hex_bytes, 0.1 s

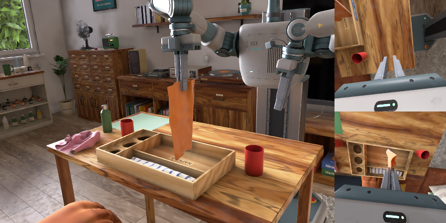R 39 187 920, -2 99 -10, 77 -5 -64, 2. L 377 278 941, -14 98 12, 64 0 77, 20. Base. Camera 460, -2 28 96, 100 6 0

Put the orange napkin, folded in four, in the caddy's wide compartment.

80486B86181881780CFFF800800800800800800D7C800800800
